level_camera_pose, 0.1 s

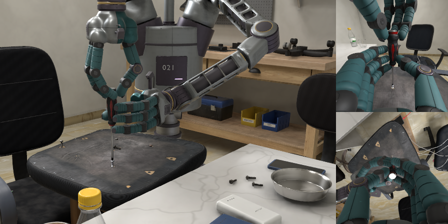R -164 238 1216, 0 100 0, -94 0 -34, 20, tips 0 -23 231, 37 8 232, 0 25 235, -37 17 234. L -162 331 1238, -60 1 -80, -80 0 60, 18, tips 0 27 232, 37 -25 234, 0 -20 235, -37 -14 234. Camera 461, 0 25 97, 100 -1 0
R459560554500600500406500466020t500500500i500500500m500500500r500500500 L459583560440501420420500560018t500500500i500500500m500500500r500500500

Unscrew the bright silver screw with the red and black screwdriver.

R460560555500600500432500427005t500508497m500492498r500495498 L459583559440501420420500560003t500494498i500502500m500501499r500502499
